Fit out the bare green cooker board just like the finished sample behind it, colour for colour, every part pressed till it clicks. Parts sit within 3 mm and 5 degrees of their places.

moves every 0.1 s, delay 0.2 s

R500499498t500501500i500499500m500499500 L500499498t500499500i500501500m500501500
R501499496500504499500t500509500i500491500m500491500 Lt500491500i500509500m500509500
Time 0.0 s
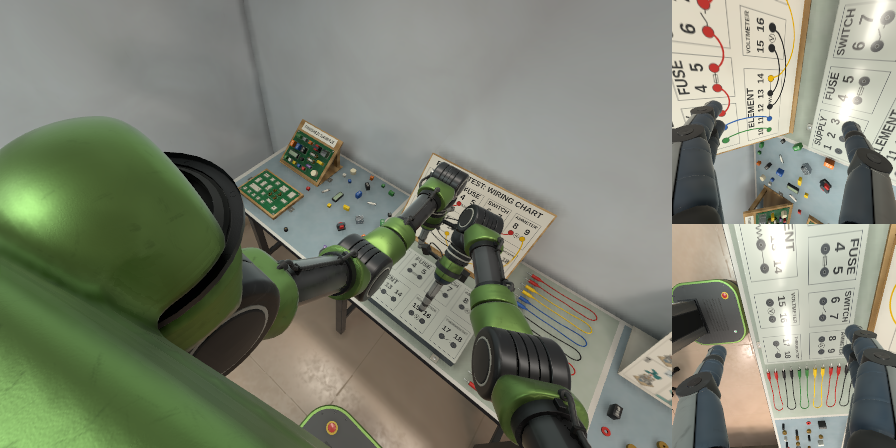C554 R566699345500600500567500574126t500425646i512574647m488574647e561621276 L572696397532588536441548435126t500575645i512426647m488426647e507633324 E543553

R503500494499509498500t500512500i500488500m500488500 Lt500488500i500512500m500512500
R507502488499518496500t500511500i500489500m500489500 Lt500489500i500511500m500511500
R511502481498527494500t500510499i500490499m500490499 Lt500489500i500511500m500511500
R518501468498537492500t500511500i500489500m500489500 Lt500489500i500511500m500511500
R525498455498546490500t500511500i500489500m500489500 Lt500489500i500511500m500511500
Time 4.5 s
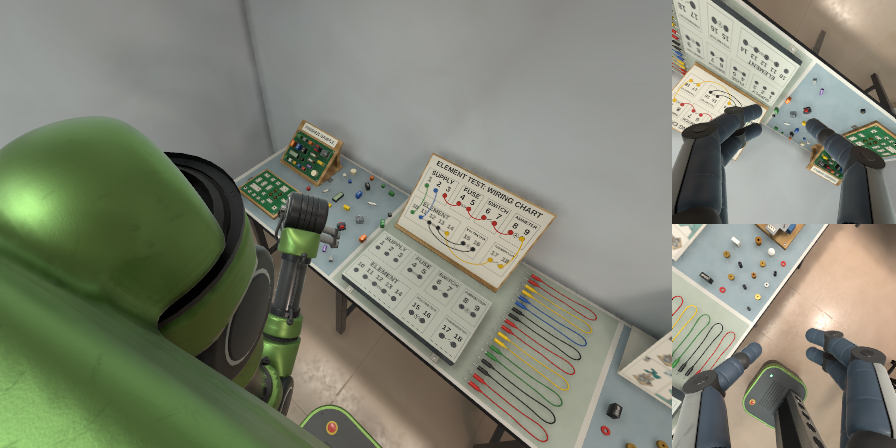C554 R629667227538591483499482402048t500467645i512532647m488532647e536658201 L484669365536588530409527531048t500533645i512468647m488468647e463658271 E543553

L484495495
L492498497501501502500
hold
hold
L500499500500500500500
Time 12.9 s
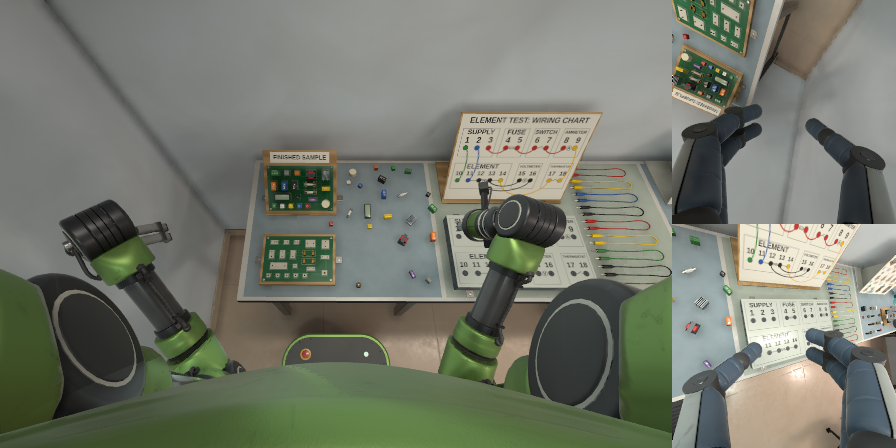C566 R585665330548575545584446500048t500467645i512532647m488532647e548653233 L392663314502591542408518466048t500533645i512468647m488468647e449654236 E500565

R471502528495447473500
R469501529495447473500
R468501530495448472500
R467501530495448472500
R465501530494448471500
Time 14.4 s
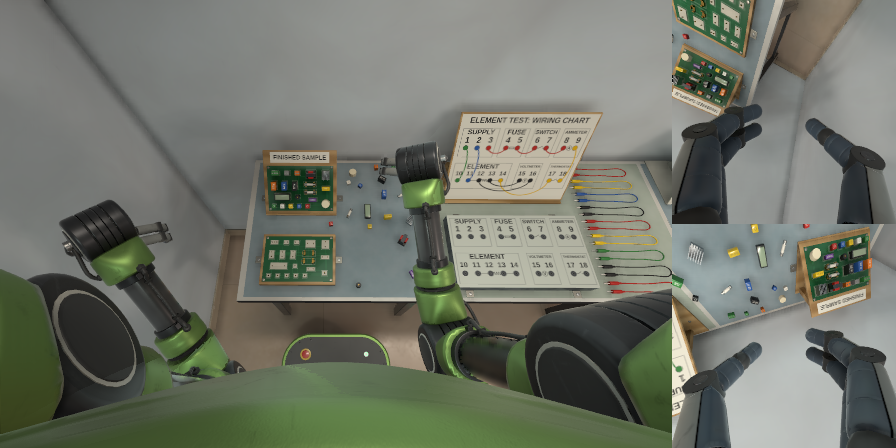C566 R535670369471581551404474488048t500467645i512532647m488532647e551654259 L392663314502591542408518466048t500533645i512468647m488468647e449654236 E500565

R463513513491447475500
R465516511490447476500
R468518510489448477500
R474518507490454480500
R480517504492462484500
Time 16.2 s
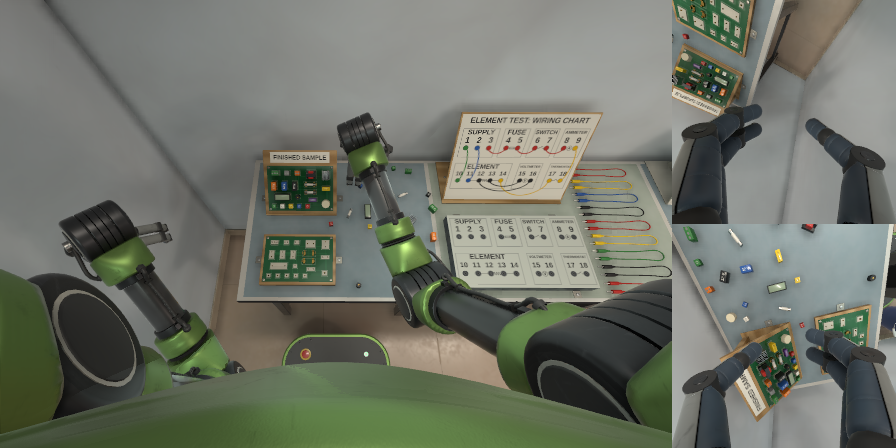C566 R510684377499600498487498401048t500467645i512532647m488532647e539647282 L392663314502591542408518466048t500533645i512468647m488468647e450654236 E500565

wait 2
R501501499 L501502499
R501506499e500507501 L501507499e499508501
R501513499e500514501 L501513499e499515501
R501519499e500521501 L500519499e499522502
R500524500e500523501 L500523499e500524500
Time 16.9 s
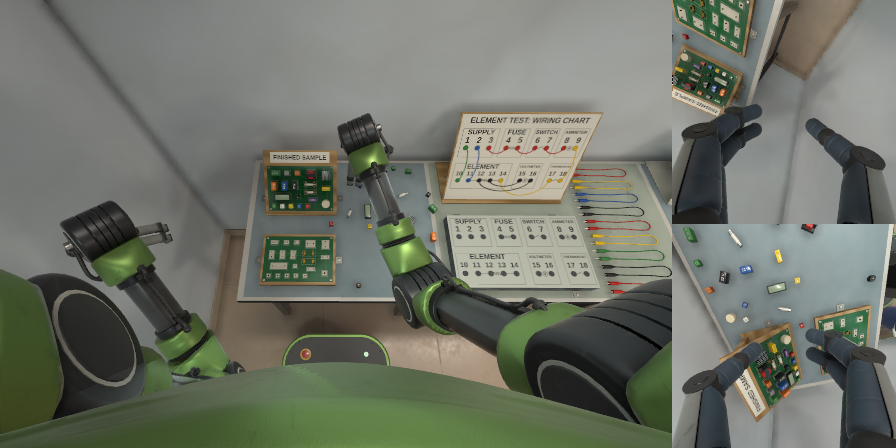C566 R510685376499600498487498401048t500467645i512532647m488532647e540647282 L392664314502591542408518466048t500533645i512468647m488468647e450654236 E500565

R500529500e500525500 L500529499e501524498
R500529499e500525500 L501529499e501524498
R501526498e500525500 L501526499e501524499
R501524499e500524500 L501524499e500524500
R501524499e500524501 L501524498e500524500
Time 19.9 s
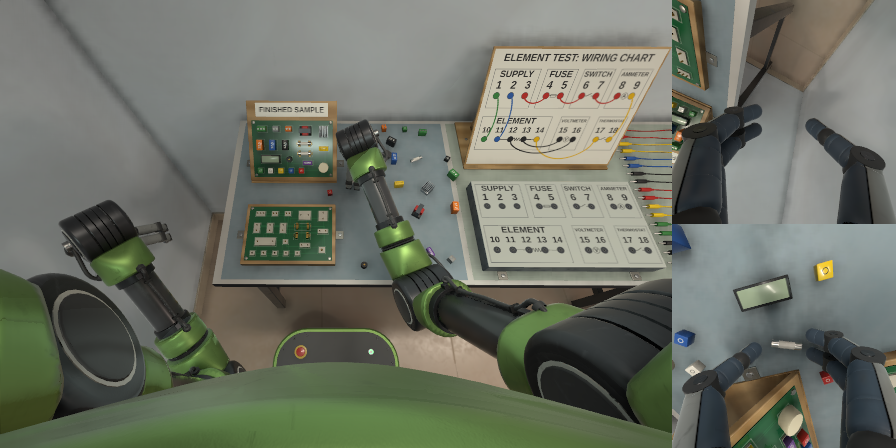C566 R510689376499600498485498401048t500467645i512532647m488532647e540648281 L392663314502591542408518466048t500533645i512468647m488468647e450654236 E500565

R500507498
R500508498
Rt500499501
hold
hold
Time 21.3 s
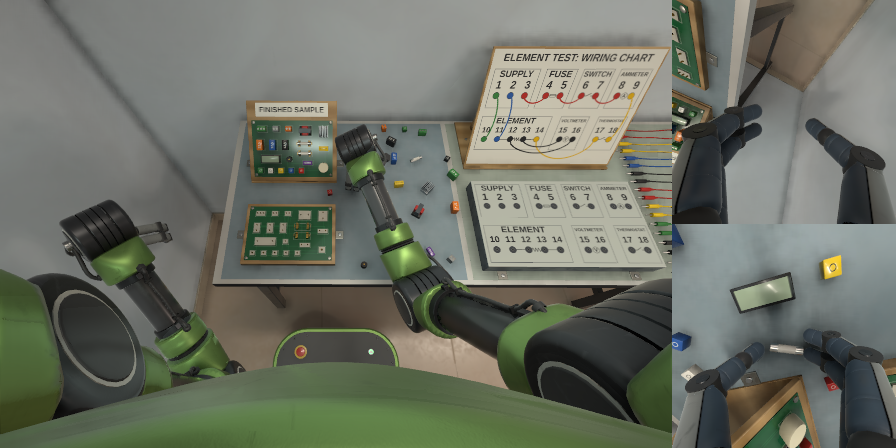C566 R510691377500600500485500401042t500470645i512529646m488529646e540648280 L392663314502591542408518466048t500533645i512468647m488468647e449654236 E500565

hold
Rt500504500i500496500m500497500
Rm500497500
R501504497
R501501498t500504500i500499500m500495500
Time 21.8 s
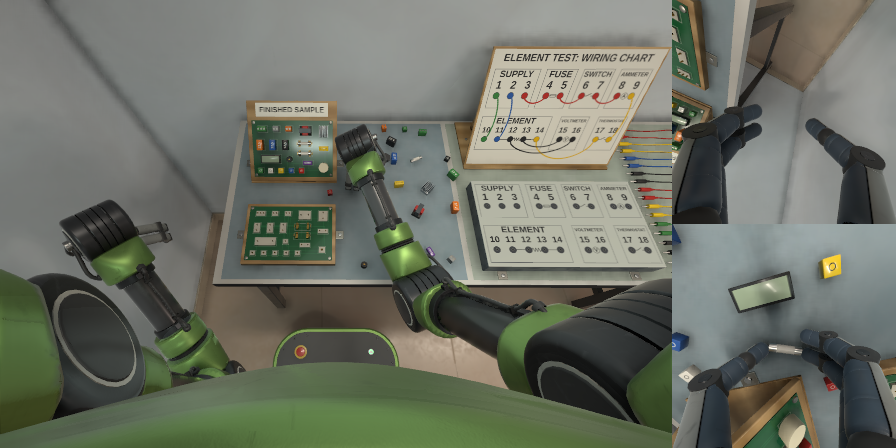C566 R509692376499600499485499401034t500474644i512525646m488526646e540648281 L392663314502591542408518466048t500533645i512468647m488468647e450654236 E500565

R501497498i500499500
R501491498t500505500i500498500
R500485499500502501500t500505499m500495499
R499479499502510506500t500505499i500498500m500494499
R497478499503520512500t500505499i500498500m500493499
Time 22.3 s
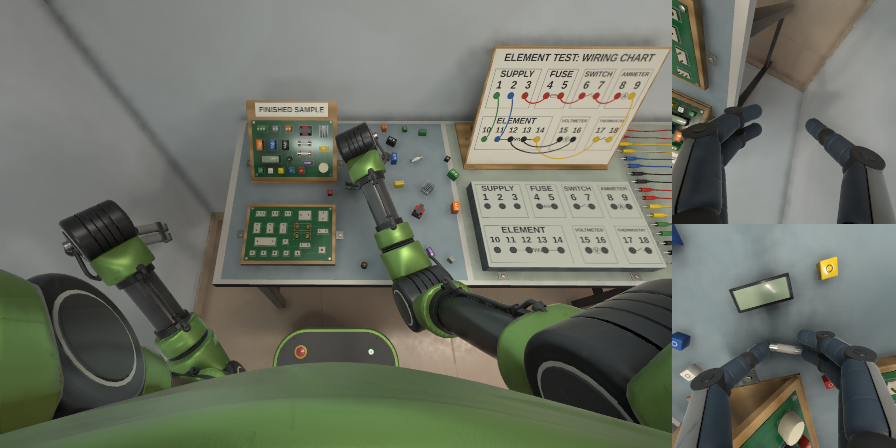C566 R510690376499600498485498401031t500476645i512522646m488526647e540648280 L392663314502591542408518466048t500533645i512468647m488468647e450654236 E500565

R496479497504532519500
R495481496504541524500m500492498
R495483495504547527500t500505499i500499500
R494485493502549529500
R494488491500550530500
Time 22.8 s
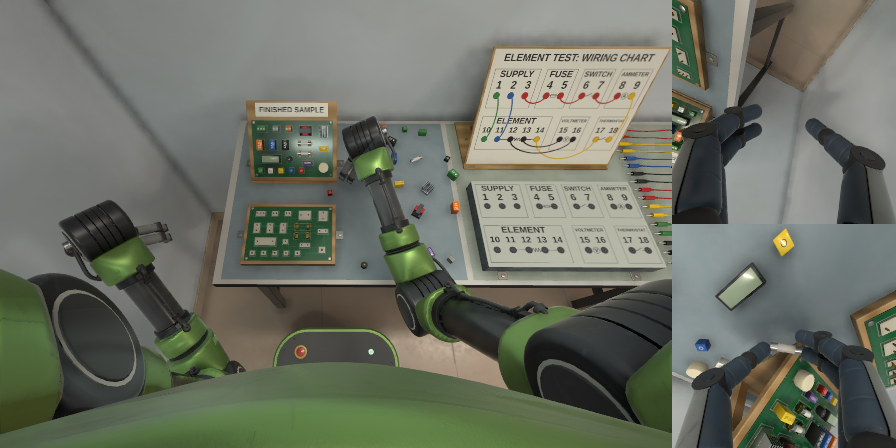C566 R507681375475596509445494416029t500477645i512520645m488526647e541649278 L392663314502591542408518466048t500533645i512468647m488468647e450654236 E500565

R493490490498550530500
R492493489496549530500
R491495487494549530500
R491496485491549530500
R490498483489549530500
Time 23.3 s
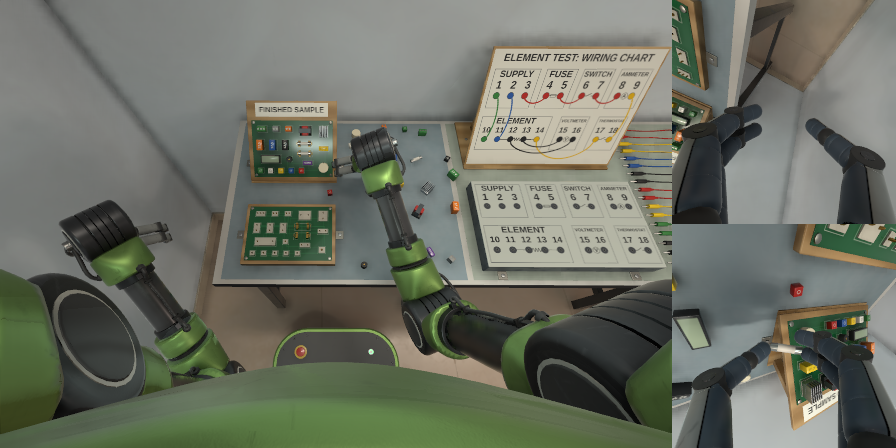C566 R503676372451579538413457477029t500477645i512520645m488526647e544651271 L392663314502591542408518466048t500533645i512468647m488468647e450654236 E500565

R488499481486549529500
R486501479484548528500
R484501478482548526500
R482502477480548525500
R481503475477548523500
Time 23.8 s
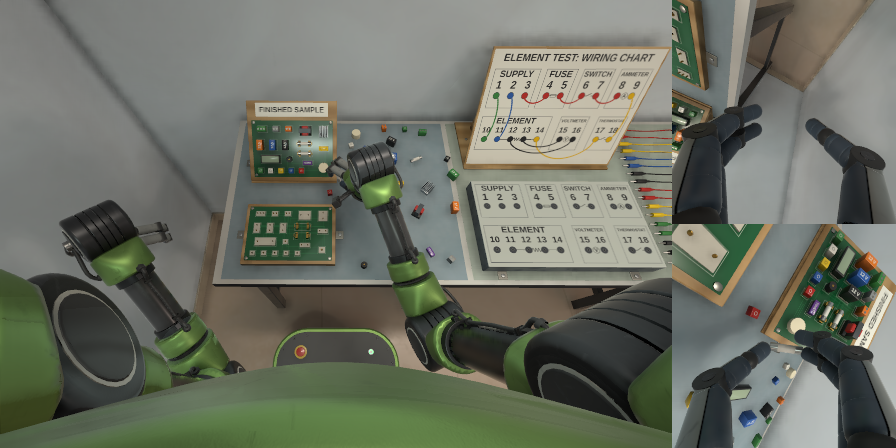C566 R498675364458567561451427547029t500477645i512520645m488526647e546653265 L392663314502591542408518466048t500533645i512468647m488468647e450654236 E500565

R480503475475548521500
R478503475473547518500
R477503474472547516500
R476503475471547514500
R476503475470548512500
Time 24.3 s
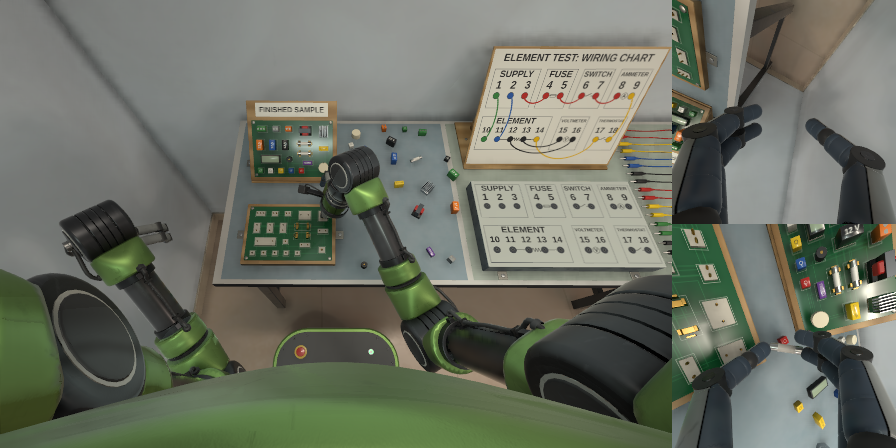C566 R489677353481580557526448582029t500477645i512520645m488526647e544653264 L392663314502591542408518466048t500533645i512468647m488468647e450654236 E500565

R476504476469549509500
R476505478469548507500
R479506482472542504500
R483506486477535502500
R488505490484525501500
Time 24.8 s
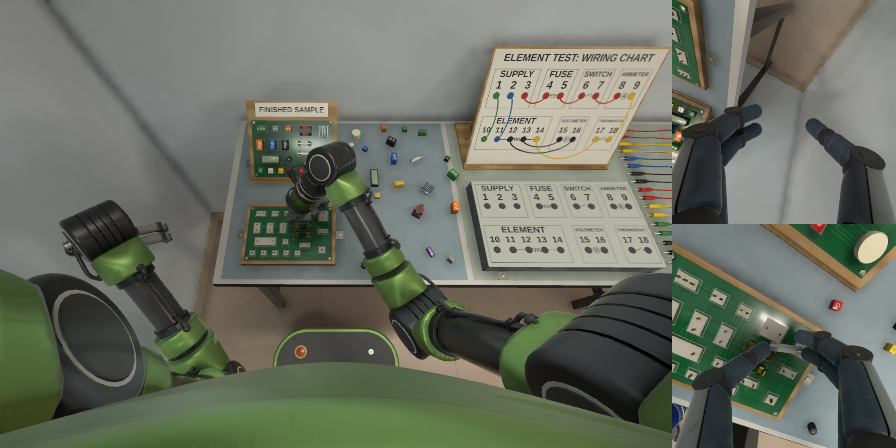C566 R478679342499598521585490551029t500477645i512520645m488526647e539651270 L392663314502591542408518466048t500533645i512468647m488468647e450654236 E500565

R493504493490517500500
R497502496495509500500
hold
hold
hold
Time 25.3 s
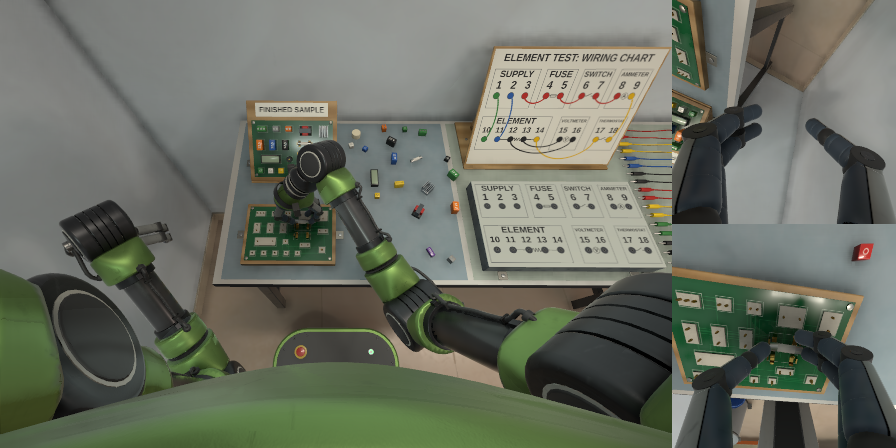C566 R474681338502600500597498523029t500477645i512520645m488526647e536649273 L392663314502591542408518466048t500533645i512468647m488468647e450654236 E500565

hold
R501500499
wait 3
R501502497500498503500
R501504496500497505500
R501505496
R501504498
R501503499
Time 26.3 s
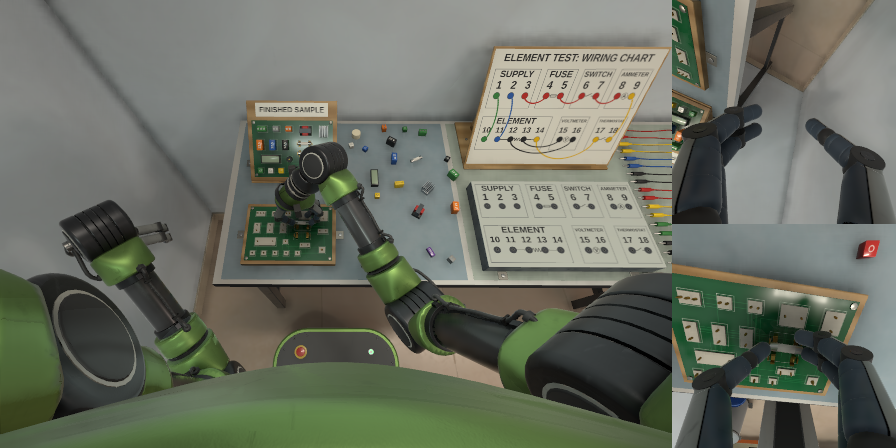C566 R474682337499600500597501525029t500477645i512520645m488526647e537650272 L392663314502591542408518466048t500533645i512468647m488468647e450654236 E500565

R501503499
R501503499
R501503499
hold
hold
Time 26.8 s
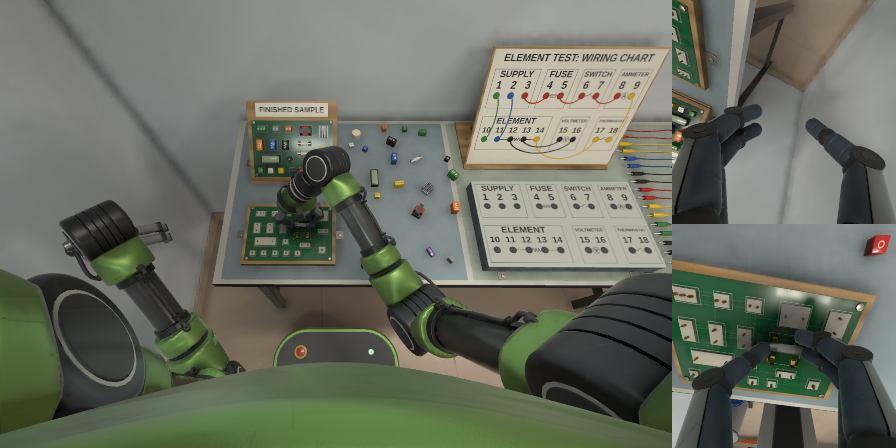C566 R474684337498600500597502526029t500477645i512520645m488526647e538650271 L392663314502591542408518466048t500533645i512468647m488468647e450654236 E500565

hold
Rt500503499m500496499
Rt500499500m500499500
Rt500498500i500502500m500501500
Rt500497500i500503500m500503500
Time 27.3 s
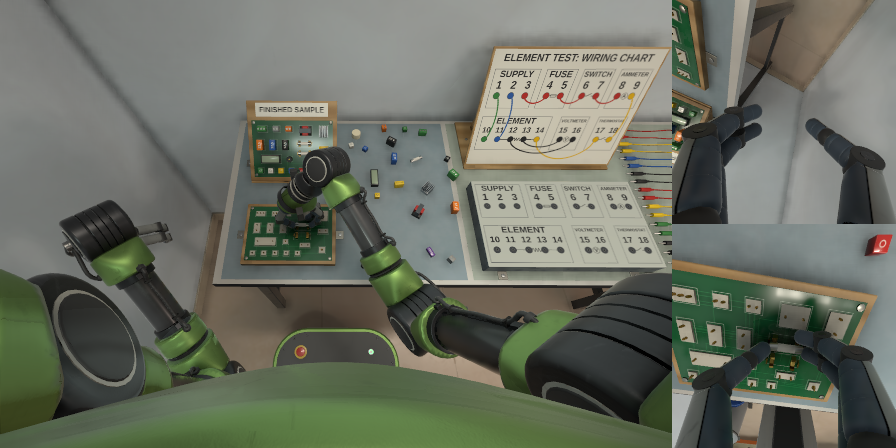C566 R474685337498600500597502526030t500476645i512520645m488526647e538650271 L392663314502591542408518466048t500533645i512468647m488468647e450654236 E500565

Rt500496500i500505500m500504500
Rm500504500
Rt500497500i500506500m500501500
Ri500505501
Ri500504501
R500498499t500499501
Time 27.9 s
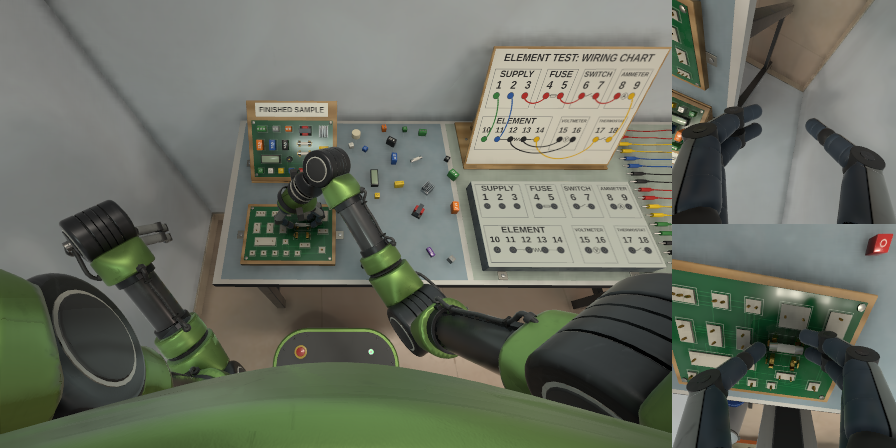C566 R474685337498600500597502526040t500471645i512526646m488530647e538650271 L392663314502591542408518466048t500533645i512468647m488468647e450654236 E500565

R500496499
R500492499i500501500
R502489500501498499500
R505487501502496496500
R510489502503492491500
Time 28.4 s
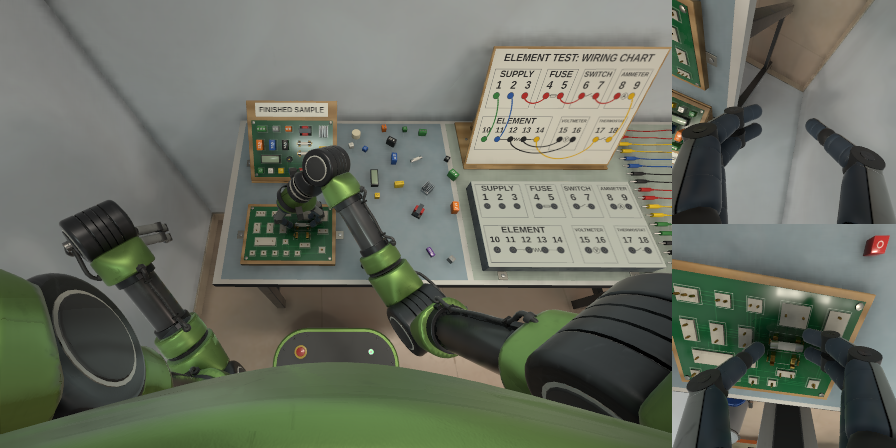C566 R474683337498600500597502526042t500470646i512529646m488530647e538650271 L392663314502591542408518466048t500533645i512468647m488468647e450654236 E500565

R513491503505488486500
R515495503505486485500
R513498503505488486500
R509500501503492490500
hold
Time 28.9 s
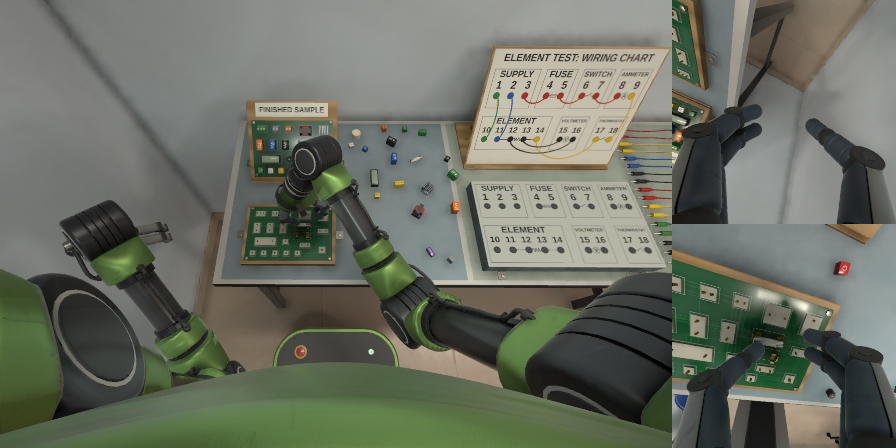C566 R479679338514599507590484540043t500470646i512529646m488530647e535649274 L392663314502591542408518466048t500533645i512468647m488468647e450654236 E500565

hold
hold
R501500500
R502501500
R504503500
R505505500
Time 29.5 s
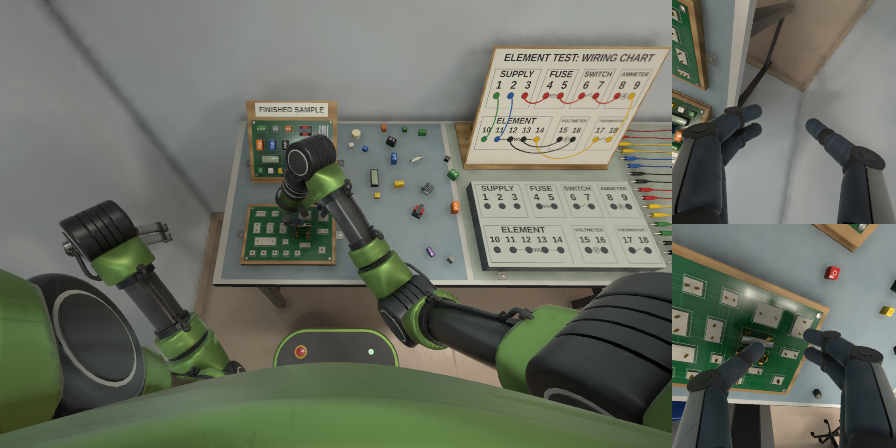C566 R480680339520597510587478544043t500470646i512529646m488530647e533648275 L392663314502591542408518466048t500533645i512468647m488468647e450654236 E500565

R504506500
R503507499
R502508499t500499500
R502510499500500499500t500498500
R502510499
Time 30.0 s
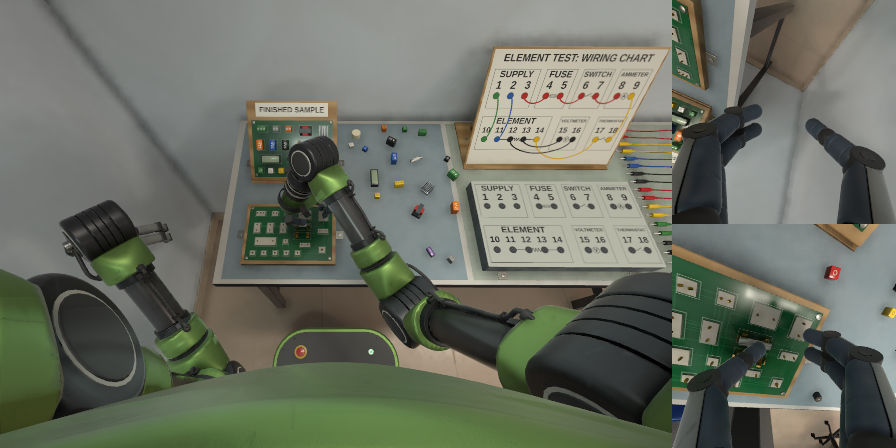C566 R481681339519598510587478544041t500471645i512529646m488530647e534649275 L392663314502591542408518466048t500533645i512468647m488468647e450654236 E500565

R502511499t500496501
R503513499
R503513499t500494502
hold
R501500500500500500500t500492503
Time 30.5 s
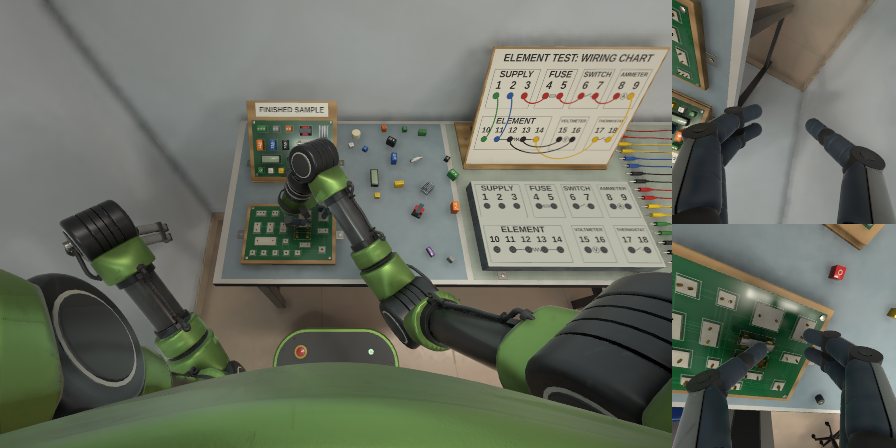C566 R481683340518598510587479544039t500473644i512529646m488530647e534649275 L392663314502591542408518466048t500533645i512468647m488468647e450654237 E500565

Rt500491504
Rt500490503
hold
R500502499t500491502
hold
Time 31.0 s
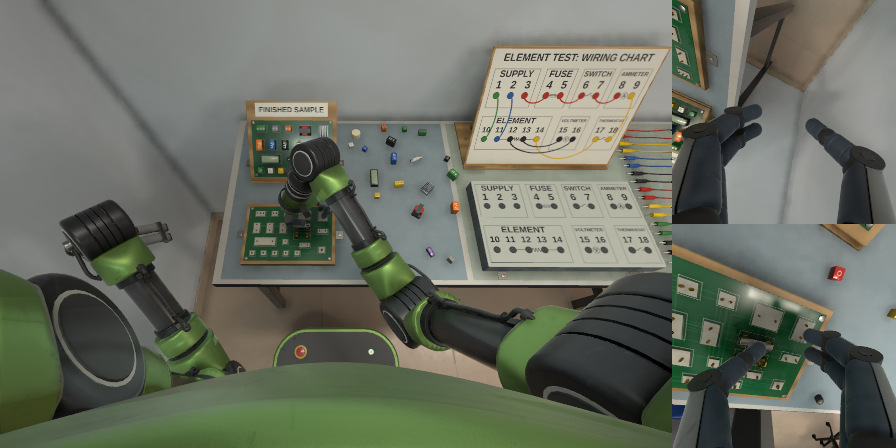C566 R481682339517598510587480545041t500471646i512529646m488530647e534649274 L392663314502591542408518466048t500533645i512468647m488468647e449654236 E500565

R500500499t500489501i500503500m500502500
R500494499t500489501
R504487501t500489500
R512478507502501501500t500496500
R525476516504501502500t500505499
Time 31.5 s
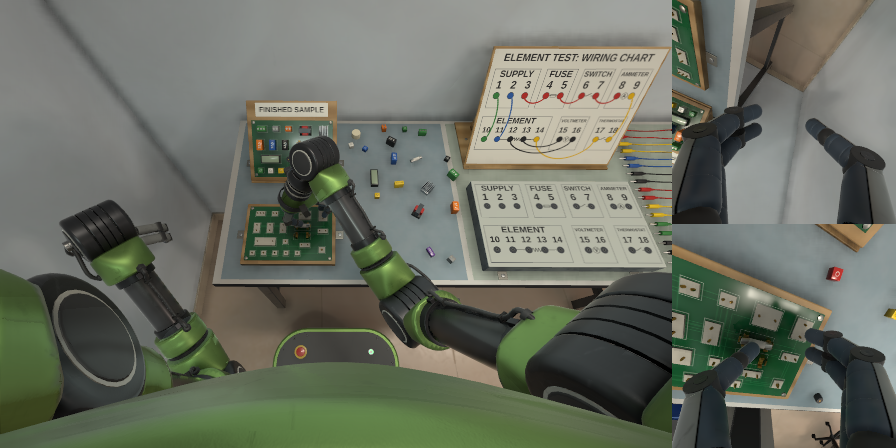C566 R481681339518598510587480544052t500462647i512531646m488531647e534649275 L392663314502591542408518466048t500533645i512468647m488468647e450654236 E500565

R539481526505502503500t500507499
R550489534505504504500t500507499
R557496538505505504500
R559500540504505504500
R560503540503505504500
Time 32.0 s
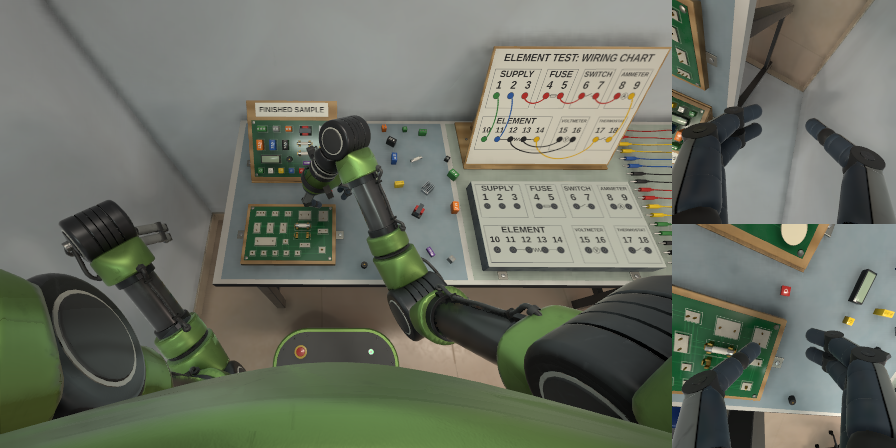C566 R495673350514598515590481540049t500466646i512532646m488532647e538649277 L392663314502591542408518466048t500533645i512468647m488468647e450654236 E500565

R560504540501506504500
R560506540500506503500
R560508540498506503500
R560509540497505503500
R560510539495505503500
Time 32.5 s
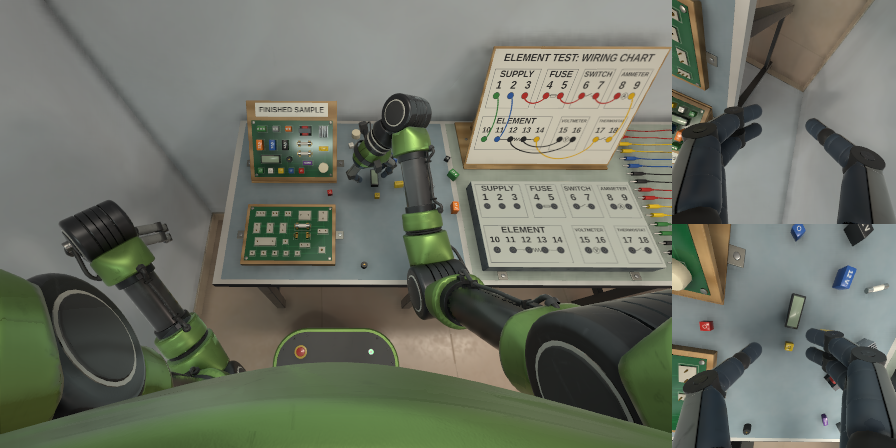C566 R522675369509598516594487532048t500467646i512532646m488532647e546647284 L392663314502591542408518466048t500533645i512468647m488468647e450654236 E500565

R559512539494505503500
R555513536494505503500
R547513530494504503500
R537512523495503502500
R525509515497502501500
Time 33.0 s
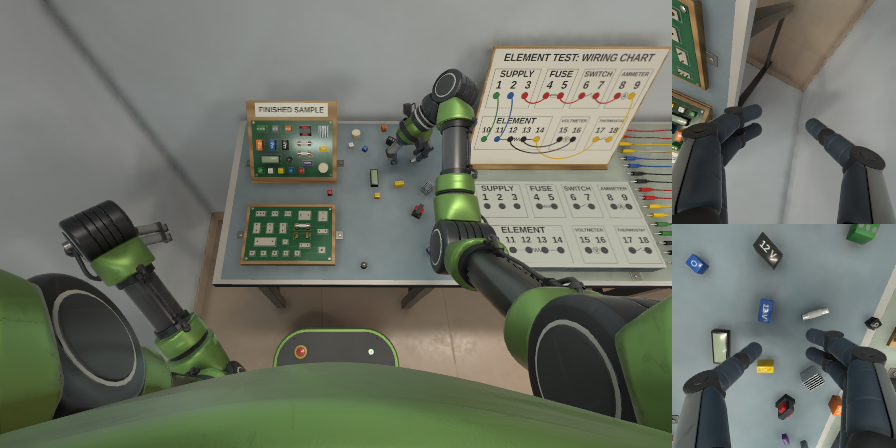C566 R548681387504600506597494525048t500467646i512532646m488532647e556638301 L392663313502591542408518466048t500533645i512468647m488468647e449654236 E500565

R515506509498502500500
hold
hold
hold
hold
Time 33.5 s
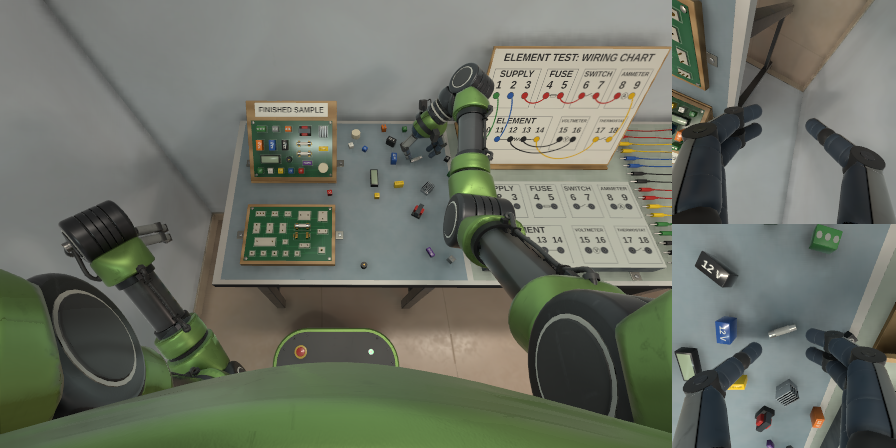C566 R557684393503600501597497522048t500467646i512532646m488532647e561630311 L392663313502591542408518466048t500533645i512468647m488468647e450654236 E500565

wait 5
R499499499
hold
hold
hold
R499508499
R499515499500499501500
R499518498
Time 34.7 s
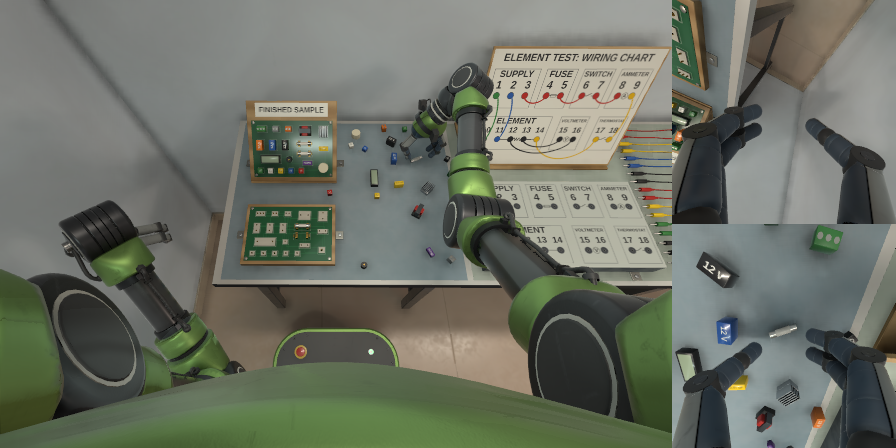C566 R557684393503600501597497522048t500467646i512532646m488532647e561630311 L392663313502591542408518466048t500533645i512468647m488468647e450654236 E500565

R500514499
R500510499
R500507499
R500505499
R500505499
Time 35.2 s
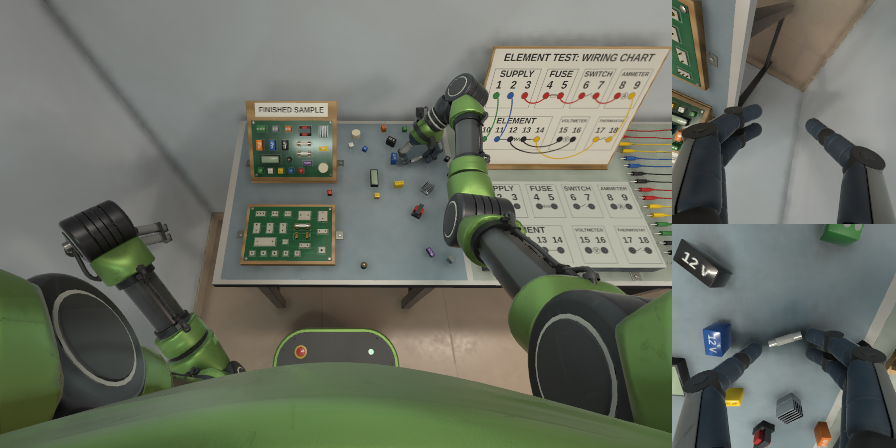C566 R556691393502600501597498523048t500467645i512532646m488532647e561629311 L392663313502591542408518466048t500533645i512468647m488468647e449654236 E500565

hold
hold
R501505499
Rt500499501
Rm500501500
R500505499
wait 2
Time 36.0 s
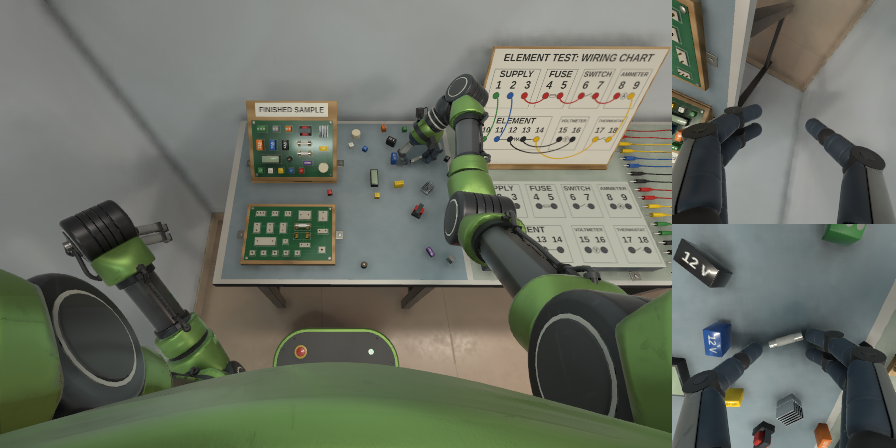C566 R556691394501600501597499523047t500467645i512532646m488532647e562629312 L392663314502591542408518466048t500533645i512468647m488468647e450654236 E500565

Rt500508501i500492500m500492500
Rt500501500i500499500m500499500
Rt500505499i500497499m500496499
Rt500508498i500496499m500495499
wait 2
R502504499
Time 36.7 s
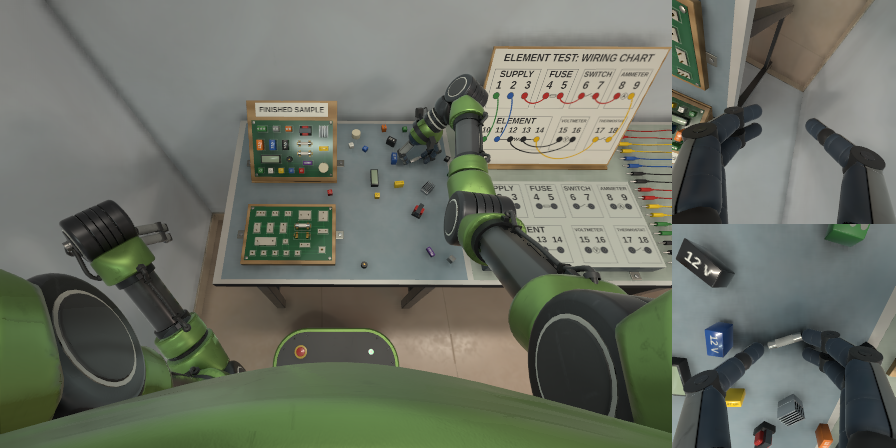C566 R556692394501600501597499524039t500470644i512527646m488526646e562629312 L392663314502591542408518466048t500533645i512468647m488468647e450654236 E500565

Rt500505500i500498500
Rm500498500
Rt500506500i500498500
Ri500497500m500498500
hold
Rt500506499
Rt500507499i500497499m500499500
R501502499
R500499499
R499493499i500496499m500499500
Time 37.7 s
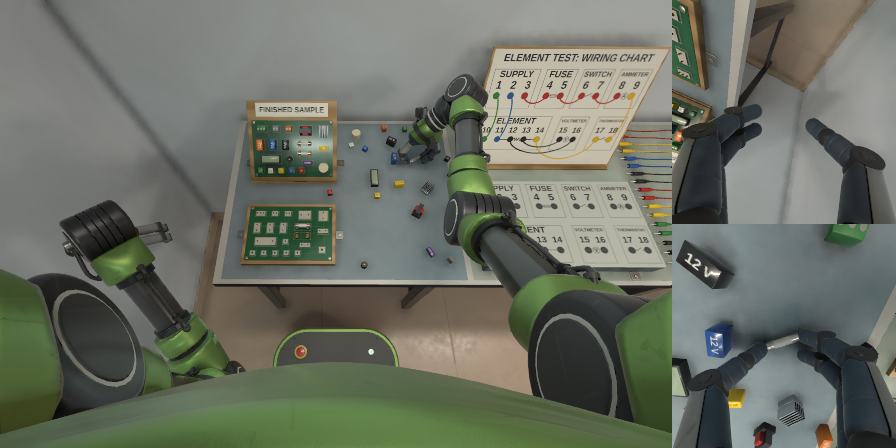C566 R556691394501600501597499523032t500473644i512524646m488521646e562629312 L392663314502591542408518466048t500533645i512468647m488468647e450654236 E500565

R499487499i500494499
R495479496i500493499m500499500
R488473490500501500500i500492499m500499500
R477471481500503500500
R464474471499506500500
